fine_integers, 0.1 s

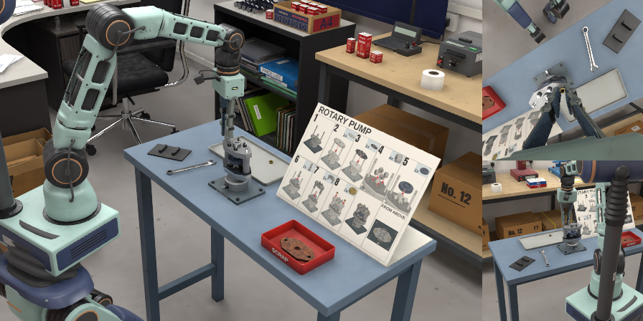R 480 -166 183, 0 1 -100, 48 88 1, 12. Base. Camera -782 -1147 981, 70 52 -49, 60 -80 2
47965,-16648,18282,-7749,-30411,-123,1243,0,0,0

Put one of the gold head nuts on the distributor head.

48270,-16792,17800,-7766,-30477,-35,686,-7,18,0
